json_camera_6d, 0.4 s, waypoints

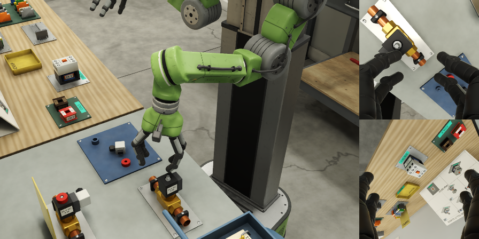R -241 -371 1396, -47 80 38, -25 29 -92, 126, tips 18 -74 147, 18 74 147, -18 74 147, -18 -74 147. L -54 98 1020, -14 83 53, -97 -21 8, 50, tips 19 33 146, 18 -33 147, -18 -32 147, -18 32 147. Base. Camera 830, 0 -79 -61
{"right": {"position": [-0.241, -0.371, 1.396], "rotation": [0.845, 0.532, -0.064, -0.252, 0.290, -0.923], "gripper": 0.126, "thumb": [0.018, -0.074, 0.147], "index": [0.018, 0.074, 0.147], "middle": [-0.018, 0.074, 0.147], "ring": [-0.018, -0.074, 0.147]}, "left": {"position": [-0.054, 0.098, 1.020], "rotation": [-0.176, 0.509, -0.843, -0.974, -0.212, 0.075], "gripper": 0.050, "thumb": [0.019, 0.033, 0.146], "index": [0.018, -0.033, 0.147], "middle": [-0.018, -0.032, 0.147], "ring": [-0.018, 0.032, 0.147]}, "base": [0.000, 0.000, 0.000]}

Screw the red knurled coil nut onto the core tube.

{"right": {"position": [-0.241, -0.371, 1.396], "rotation": [0.845, 0.531, -0.064, -0.252, 0.289, -0.923], "gripper": 0.126, "thumb": [0.018, -0.074, 0.147], "index": [0.018, 0.074, 0.147], "middle": [-0.018, 0.074, 0.147], "ring": [-0.018, -0.074, 0.147]}, "left": {"position": [-0.081, 0.095, 1.050], "rotation": [0.594, 0.501, -0.629, -0.798, 0.271, -0.538], "gripper": 0.051, "thumb": [0.019, 0.034, 0.146], "index": [0.018, -0.033, 0.147], "middle": [-0.018, -0.033, 0.147], "ring": [-0.018, 0.032, 0.147]}, "base": [0.000, 0.000, 0.000]}
